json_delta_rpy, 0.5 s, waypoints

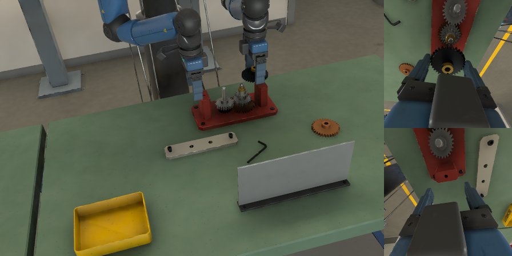R 341 -112 123, 0 0 -100, 96 -30 0, 78. L 399 78 138, 0 0 -100, -95 30 0, 84. Base. Camera 1275 -585 807, -70 34 -63, 50 86 -10

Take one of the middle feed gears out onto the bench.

{"right": {"position": {"x": 27.4, "y": 85.8, "z": -50.2}, "rotation": {"roll": 0.2, "pitch": -0.2, "yaw": -0.4}}, "left": {"position": {"x": 32.5, "y": 104.6, "z": -38.6}, "rotation": {"roll": 0.2, "pitch": -0.4, "yaw": 0.5}, "grip": 0.78}, "base": {"forward": 0.0, "left": -0.1, "turn_left": 0.0}}
